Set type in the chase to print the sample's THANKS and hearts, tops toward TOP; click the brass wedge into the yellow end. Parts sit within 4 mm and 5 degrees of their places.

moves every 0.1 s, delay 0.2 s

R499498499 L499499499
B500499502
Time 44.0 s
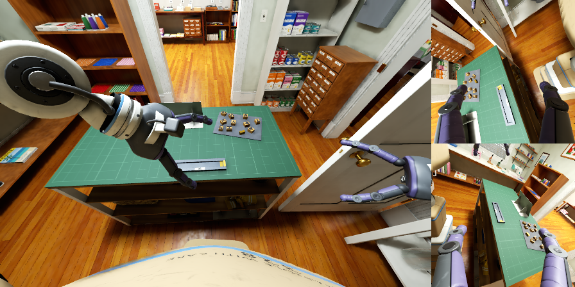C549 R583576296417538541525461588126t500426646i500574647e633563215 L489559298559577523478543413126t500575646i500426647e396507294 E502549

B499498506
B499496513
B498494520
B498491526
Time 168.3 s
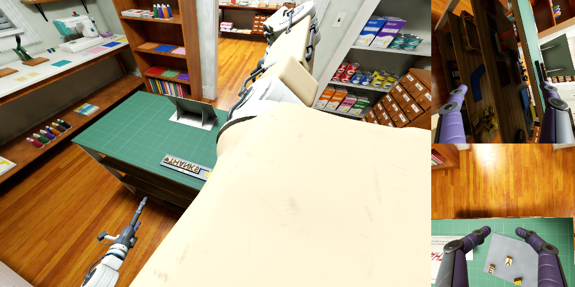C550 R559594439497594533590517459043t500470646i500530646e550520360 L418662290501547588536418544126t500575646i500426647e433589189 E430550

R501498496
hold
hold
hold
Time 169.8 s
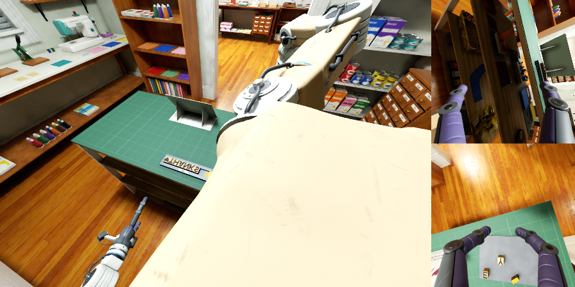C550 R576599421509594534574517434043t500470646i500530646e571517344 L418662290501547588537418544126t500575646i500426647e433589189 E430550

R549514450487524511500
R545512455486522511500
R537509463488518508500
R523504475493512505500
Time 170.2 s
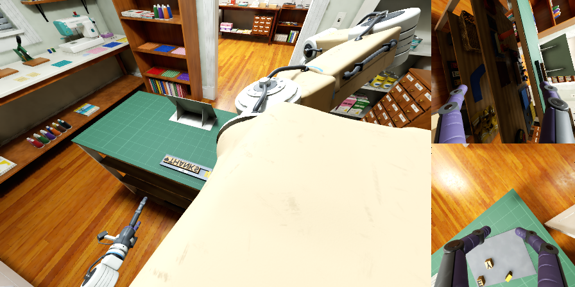C550 R597606400512597522544515411043t500470646i500530646e580519333 L418662290501547588536418544126t500575646i500426647e433589190 E430550

R512501485496507502500
hold
hold
hold
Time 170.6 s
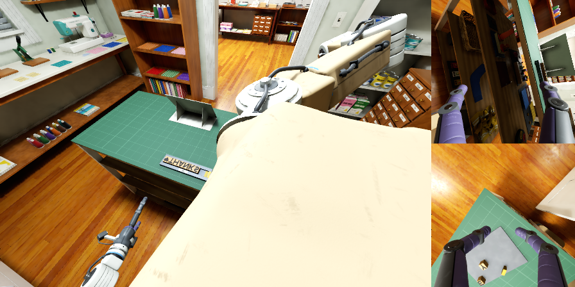C550 R607609389506599510525508404043t500470646i500530646e580521335 L418662290501547588537418544126t500575646i500426647e433589190 E430550

hold
hold
R500499499
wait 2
R500498499
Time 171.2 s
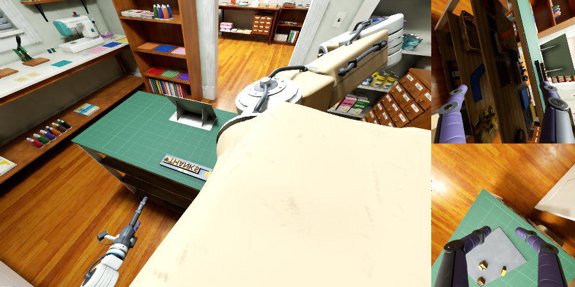C550 R607610388507599508524506403043t500470646i500530646e579521335 L418662290501547588536418544126t500575646i500426647e433589190 E430550

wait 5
L500499498
R498499498 L499499497500499499500
R494500496501498500500 L497500493501497497500
R490500495501497500500 L496501489503494495500
R483501493501496499500e507502489 L493503481505490492500
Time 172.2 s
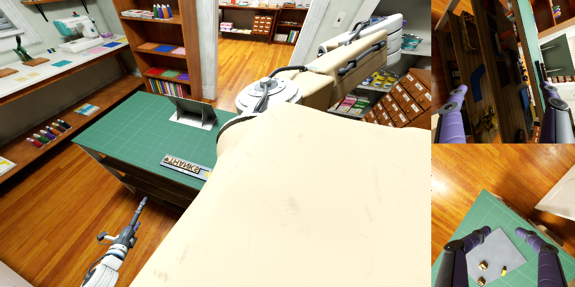C550 R607610388507599508524506403043t500470646i500530646e579521335 L418662290501547588536418544126t500575646i500426647e433589189 E430550

R476502491501494498500 L491506474506487488500
R468503489503492497500 L488509466508482484500
R461504487505490496500 L487511459510478481500
R456505486506489495500 L488514453511475479500
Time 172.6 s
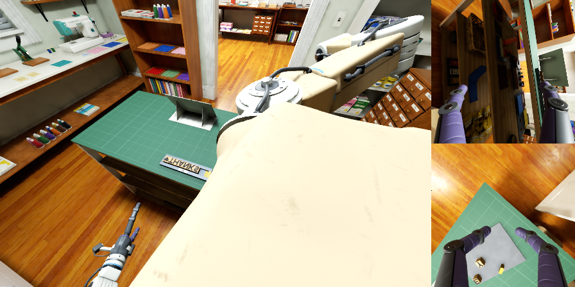C550 R600610386508599510530507405043t500470646i500530646e583520330 L415663283495543590520412543126t500575646i500426647e434592182 E430550

R452506485507488494500 L489516448512473476500
R449507485507487494500e505506491 L491518445513472475500
R448507484507487495500e502508499 L493519444513471476500
R449507484505486497500e498508508 L496520443512471476500
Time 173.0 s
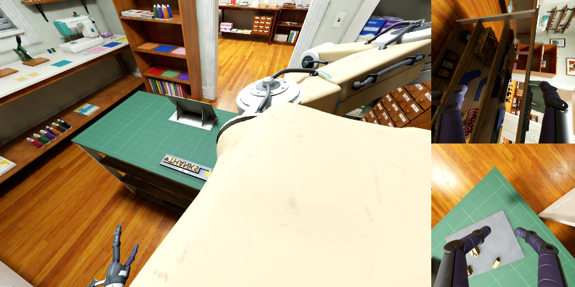C550 R583613382514597520545512412043t500470646i500530646e587520321 L409669265475534591478407529126t500575646i500426647e443600169 E430550

R450506485502487499500e494505516 L498521443512471475500
R448506485499486500500e490505524 L500522440513470474500
R449506485497487501500 L503523441513471475500
R450507485495487502500 L506524440512471475500
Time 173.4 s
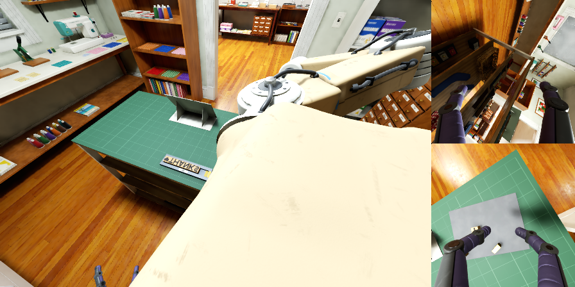C550 R561616376514594530562515423043t500470646i500530646e586523324 L406678241451533581440420496126t500575646i500426647e456604161 E430550

R450507485493487503500 L508525440512471475500
R450506486492487503500 L510526439512471475500
R451505486492487503500e473510533 L513526440512472475500
R454505487493487502500e473511530 L514525443511474477500
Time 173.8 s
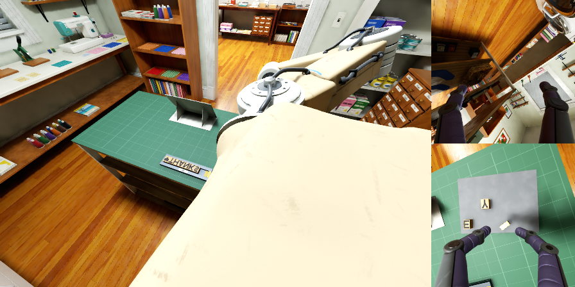C550 R540620370507596527575512436043t500470646i500530646e579525338 L408688215434541563426450455126t500575646i500426647e468605155 E430550

R457504487495488502500e473511527 L514524445510476479500
R464504489497491502500 L513521453508479482500
R472503491498493501500 L511517463506483485500
R480502494499495500500 L508512474504489490500
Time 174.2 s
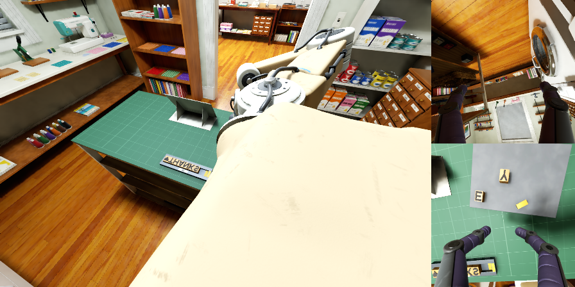C550 R520622365500598518586509449043t500470646i500530646e567529351 L413699191430556545438484423126t500575646i500426647e475605150 E430550

R486500495499496501500 L506508481503493493500
R492499497500498501500 L504504489502495496500
R497499498 L502502495
hold
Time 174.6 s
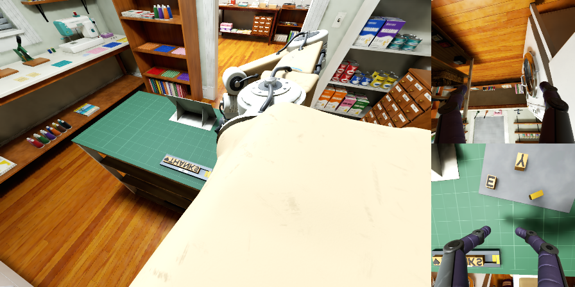C550 R511624362498599516589509456043t500470646i500530646e559531357 L417706178432564536452499412126t500575646i500426647e477604148 E430550

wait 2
R500498499
hold
L500499499
L500498498
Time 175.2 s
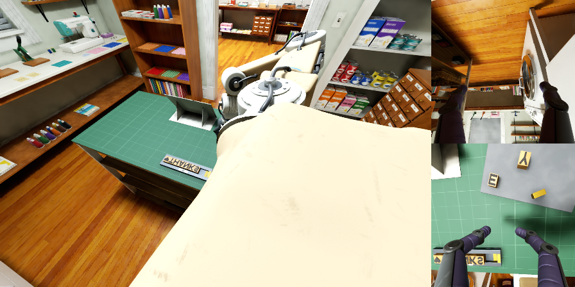C550 R510624362497599516590510457043t500470646i500530646e559531357 L417706177433565535454500411126t500575646i500426647e476604149 E430550

hold
L500499499
hold
hold
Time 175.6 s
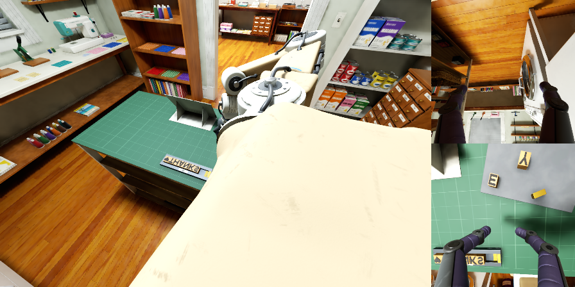C550 R510624362497599516590510457043t500470646i500530646e559531357 L417706177433565535454500411126t500575646i500426647e477604148 E430550

B500500499
B501502494
B502504487
B503506480
B504508474
B505511467
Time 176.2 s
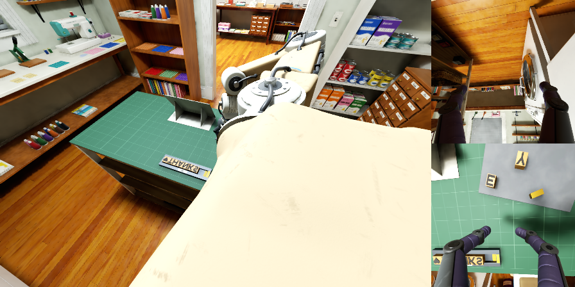C550 R510624362497599516590510457043t500470646i500530646e558531357 L417706177433565535454500411126t500575646i500426647e477604148 E430550

B506513460
B507515453
B508516448
B509518443
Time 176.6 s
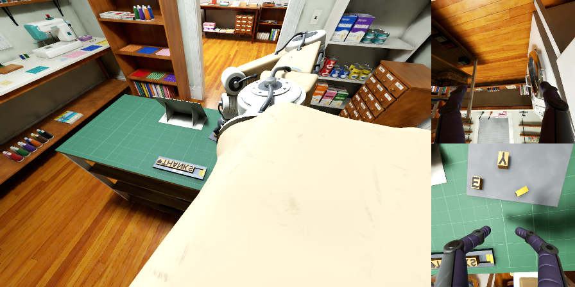C550 R510624362497599516590510457043t500470646i500530646e558531357 L417706177433565535454500411126t500575646i500426647e476604148 E430550

B510520436
B511521433
B512522428
B513524423
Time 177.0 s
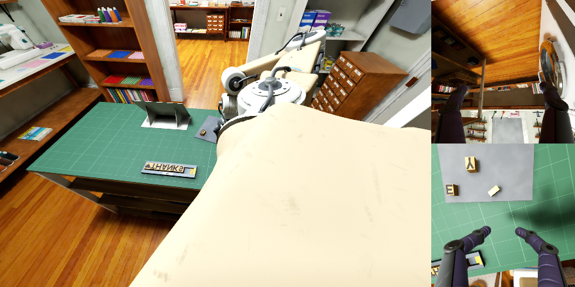C550 R510624362497599516590510457043t500470646i500530646e558531357 L417706177433565535454500411126t500575646i500426647e477604148 E430550

B513525420
B514525417
B514525417
B514527413
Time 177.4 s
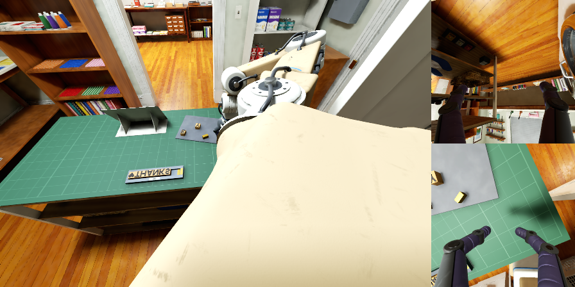C550 R510624362497599516590510457043t500470646i500530646e558531357 L417706177432565535454500411126t500575646i500426647e476604148 E430550

B514527412
B515527411
B515527412
B515527411
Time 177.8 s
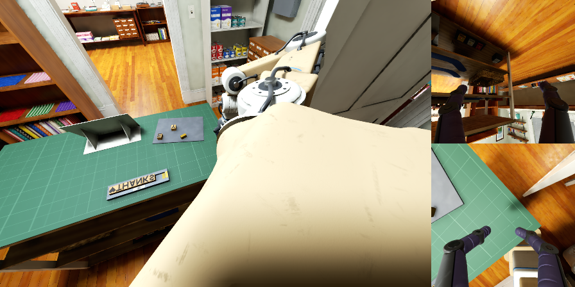C550 R510624362497599516590510457043t500470646i500530646e558531357 L417706177433565535454500411126t500575646i500426647e477604148 E430550

B514527414
B514527413
B514526416
B514524420
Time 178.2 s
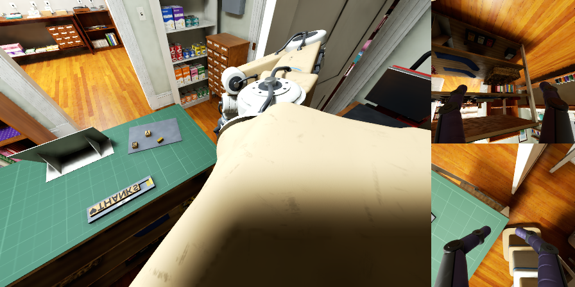C550 R510624362497599516590510457043t500470646i500530646e559531357 L417706177433565535454500411126t500575646i500426647e477604148 E430550

B513524423
B512523427
B511522430
B510520435
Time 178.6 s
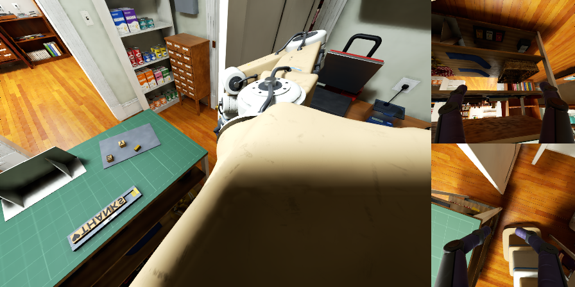C550 R510624362497599516590510457043t500470646i500530646e559531357 L417706177433565535454500411126t500575646i500426647e477604148 E430550

B509518441
B509517446
B508515451
B507513458
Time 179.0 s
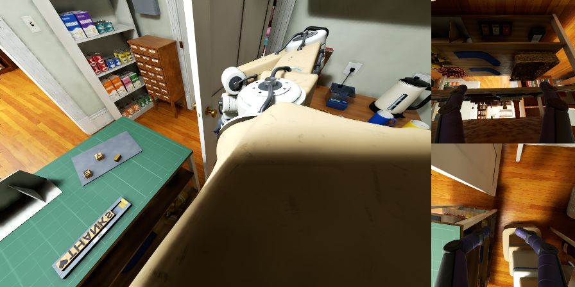C550 R510624362497599516590510457043t500470646i500530646e559531358 L417706177433565535454500411126t500575646i500426647e477604149 E430550

B505511464
B504509471
B503507478
B503505485
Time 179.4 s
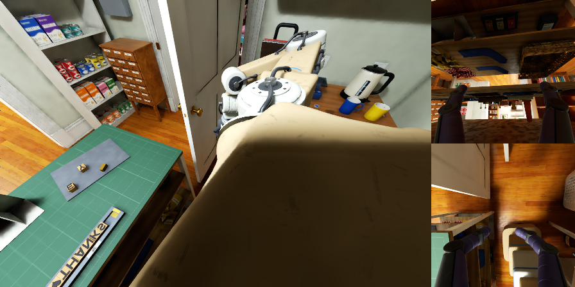C550 R510624362497599516590510457043t500470646i500530646e559531357 L417706177433565535454500411126t500575646i500426647e477604148 E430550

B502503492
hold
hold
hold
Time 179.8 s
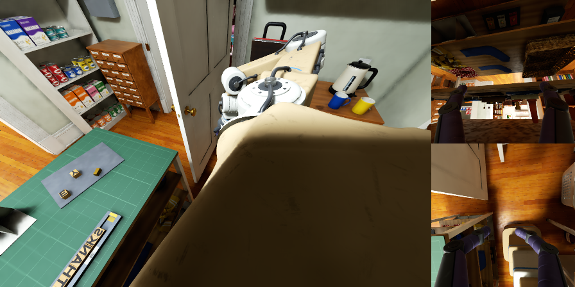C550 R510624362497599516590510457043t500470646i500530646e559531357 L417706177433565535454500411126t500575646i500426647e477604148 E430550

E502500
E515501
E539502
E571504
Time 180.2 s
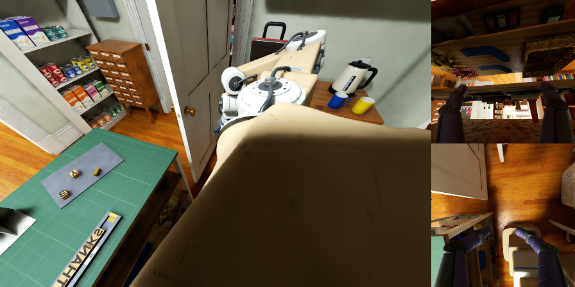C550 R510624362497599516590510457043t500470646i500530646e559531357 L417706177433565535453500411126t500575646i500426647e477604148 E430550

E604506
E631508
E649510
E658510
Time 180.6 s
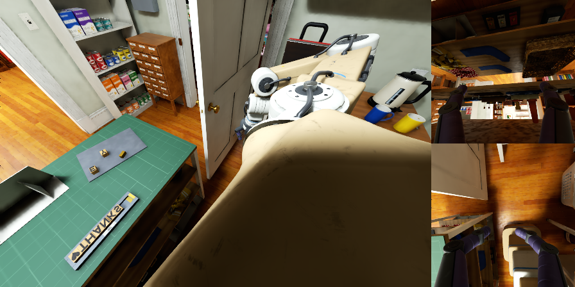C550 R534624358500599516581510441043t500470646i500530646e580531345 L409706192440565547439500421126t500575646i500426647e463604154 E440551

E659510
E649509
E628508
E598506
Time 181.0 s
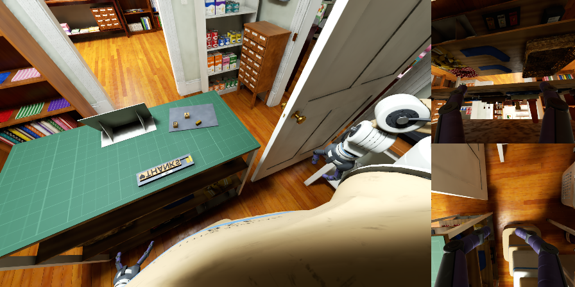C553 R608623305511599512524510403043t500470646i500530646e635530265 L406705259484565574402500479126t500575646i500426647e422603195 E480553

E563504
hold
hold
hold
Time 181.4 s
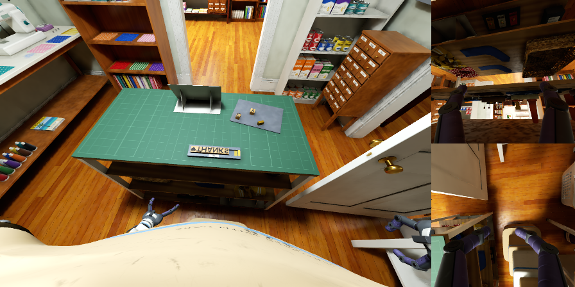C555 R630622248515599506477510403043t500470646i500530646e636529199 L430704298520565573403500526126t500575646i500426647e414602234 E507555

hold
hold
hold
L497499497500501500500
L493498493500504500500
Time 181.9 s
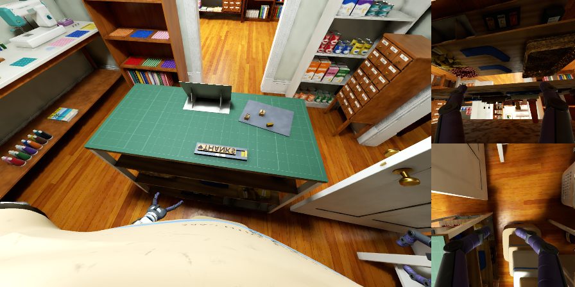C555 R631622242515599505473510404043t500470646i500530646e635529193 L433704301523565572405500530126t500575646i500426647e415602238 E510555

L486496484500508500500
L479494476500512500500
L475492471500514499500
L473492469500515499500
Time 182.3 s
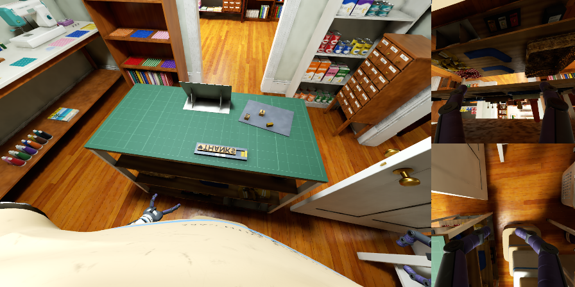C555 R631622242515599505473510404043t500470646i500530646e634529193 L429703297528565570407500538126t500575646i500426647e410601236 E510555

L474492470500515499500
L477493473500514500500
L483495480500510500500
L490497488501506499500
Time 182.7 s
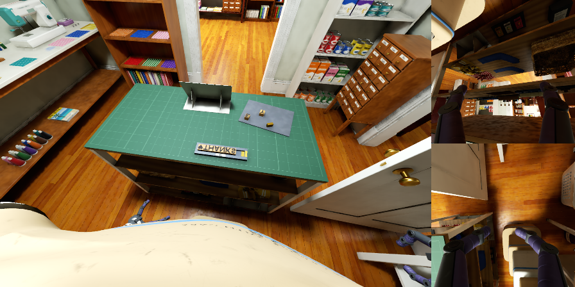C555 R631622242515599505473510404043t500470646i500530646e635529193 L419700284543565563417500556126t500575646i500426647e399597234 E510555

L495498496
L498499499500501500500
hold
hold
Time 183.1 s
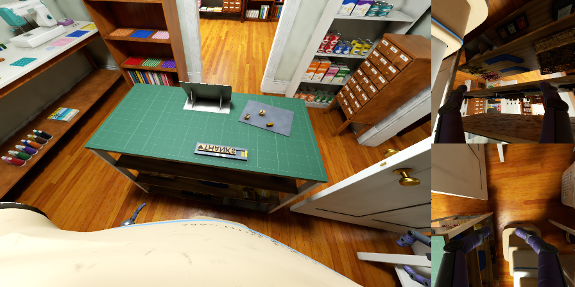C555 R631622242515599505473510404043t500470646i500530646e635529193 L416699280548564560422500562126t500575646i500426647e396595234 E510555

hold
R499500500 L500501500
R499503500e501500502 L500504500e500505500
R499507500e501502503 L500508500e499508499
R499511499e500506502 L499511500e498512499
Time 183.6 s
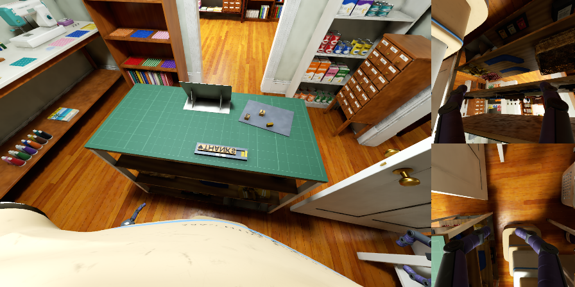C555 R631623242515599506473510404043t500470646i500530646e635529193 L416700280548565560422500562126t500575646i500426647e396595235 E510555

R500513500e500509502 L499514500e499514500
R500516500e500513502 L499517500e499518500
R499519500e500516502 L500520500e501521500
R499522499e501517503 L500523500e504524503
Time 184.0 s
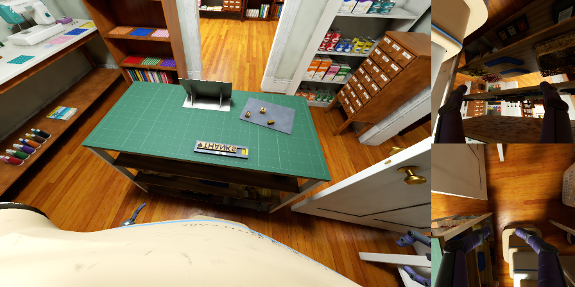C555 R631622242515599506473510404043t500470646i500530646e635526195 L416700280548565560422500562126t500575646i500426647e396594235 E510555

R499525499e501518504 L500526500e509527507
R500526500e501519504 L499526500e509527507
R500522500e501518503 L500522499e503523502
R499521500e500519502 L500522500e501522501
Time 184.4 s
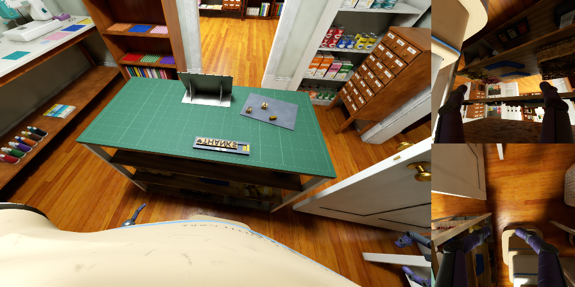C555 R631624241516599505473509404043t500470646i500530646e636525196 L416701280548565560422500562126t500575646i500426647e398596236 E510555

R499520500e500519501 L499522500e500522500
R499520500e500519501 L499521500e499521500
R499521499e500519502 L499521499e500522500
R499519499e500518501 L499520499e498521499
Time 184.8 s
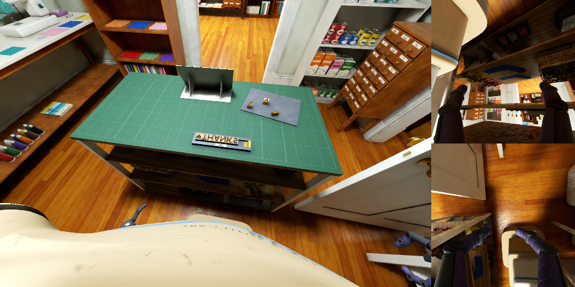C555 R631624241515599505473510404043t500470646i500530646e636523196 L416701279548565560422500562126t500575646i500426647e399596236 E510555

R500519500e500518501 L500520500e499521500
R499520499e500519501 L500521500e499521499
R499521500e500519502 L499521500e501522501
R499520500e500519502 L499521499e500521500
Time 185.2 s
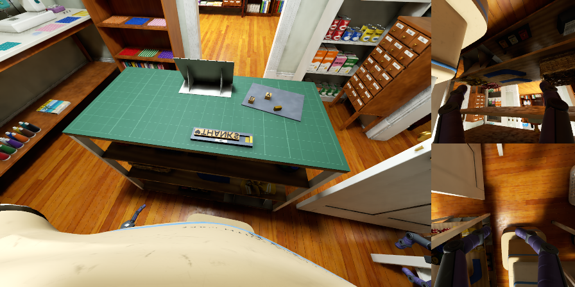C555 R631624240515599505473509404043t500470646i500530646e636521196 L416701278548565559422500562126t500575646i500426647e399596236 E510555

R500522500e500520502 L500523500e502523502
R500520500e500519502 L500522500e500522501
R499520499e500519502 L499521500e499521500
R499519499e500519501 L499520499e498520499
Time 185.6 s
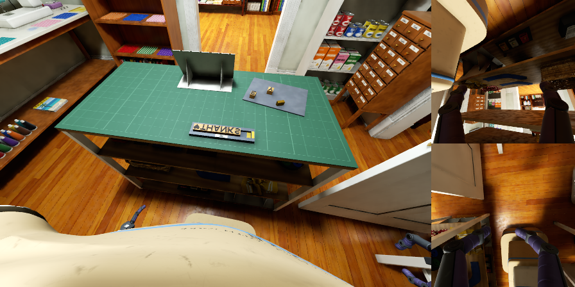C555 R631624240515599505473510404043t500470646i500530646e635520196 L415701278547565560422500562126t500575646i500426647e399596235 E510555

R499519500e500519501 L499520499e499520500
R499519500e500518502 L500520499e499520500
R499520499e500518502 L500520500e499521500
R500520499e500518503 L499521500e502522503
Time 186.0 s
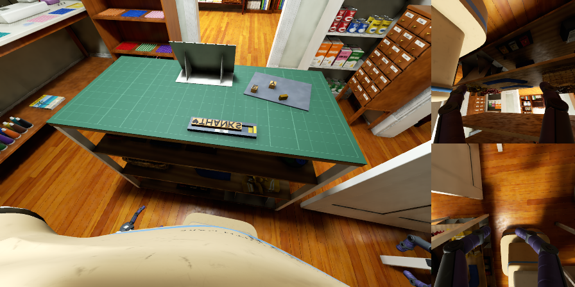C555 R630624239515599505473510404043t500470646i500530646e635519196 L415701277548565560422500562126t500575646i500426647e399596234 E510555

R500521500e500519503 L500521500e502522503
R500520500e500519503 L500521499e501522501
R499518500e500518502 L500519500e498520499
R499518500500500500500e500517502 L500518500e497519499
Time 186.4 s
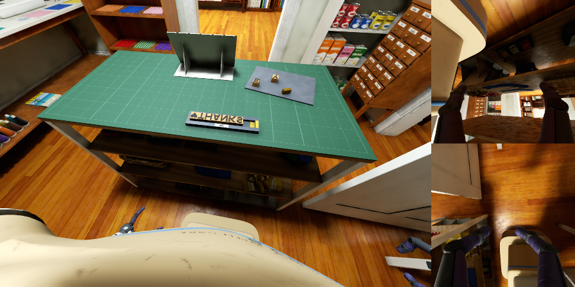C555 R630624238515599505473509404043t500470646i500530646e635518196 L415701275548565560422500562126t500575646i500426647e399596234 E510555

R499519499e500518503 L499520500e501521502
R500519499e500517502 L499520499e500521502
R500519500e500517503 L500520500e501521502
R499519500e500517503 L500519500e499520500
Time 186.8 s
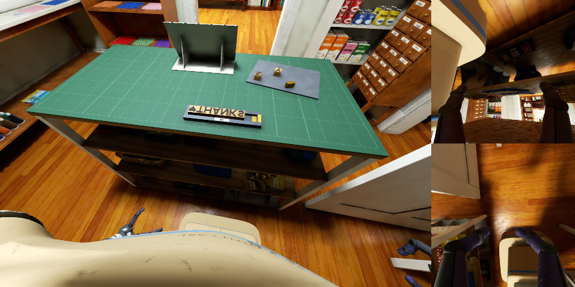C555 R630624236515599505473509404043t500470646i500530646e635517196 L415701274548565559422500562126t500575646i500426647e398596233 E510555

R499518500e500516503 L500519500e499520501
R500520499e500517503 L499521499e502522502
R500520499e499517503 L500520500e500521501
R499520499e499517503 L500520500e499521500
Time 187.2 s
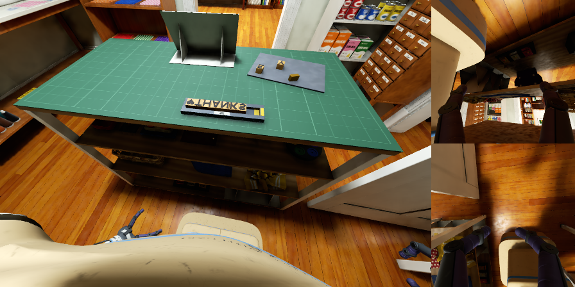C555 R630624235515599505473509404043t500470646i500530646e634515195 L415701273548565560422500562126t500575646i500426647e398595232 E510555

R499520500e500518503 L500521499e500521501
R499520500e500518504 L499521499e502522502
R500518500e499516504 L500519500e500520502
R500518499e499515504 L500519501e499520501
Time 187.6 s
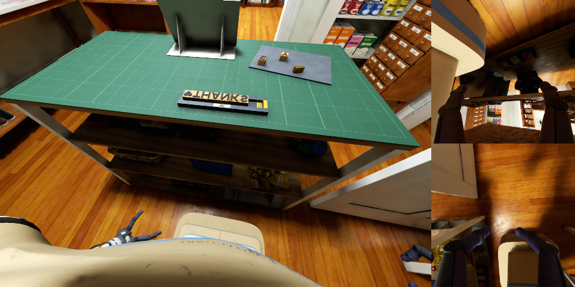C555 R629624233515599505473509404043t500470646i500530646e634513195 L414701271547565560422500562126t500575646i500426647e398595230 E510555

R499518500e499515504 L500518501e497519500
R499516500e498513503 L499516500e493517497
R499513500e497510503 L499514500e491514496
R500509499e498507503 L500511500e495511498
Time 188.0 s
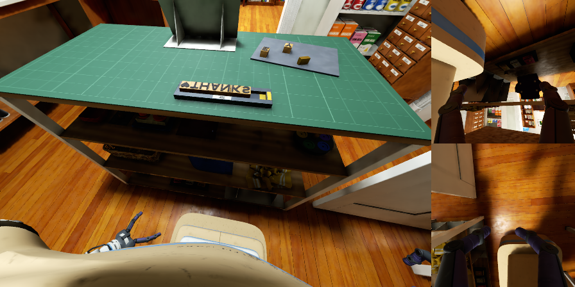C555 R629623231515599505473509404043t500470646i500530646e633511194 L414700269548565559422500563126t500575646i500426647e397595229 E510555

R500505499e499503503 L500506500e499507500
R499503500e501501503 L500503500
hold
hold
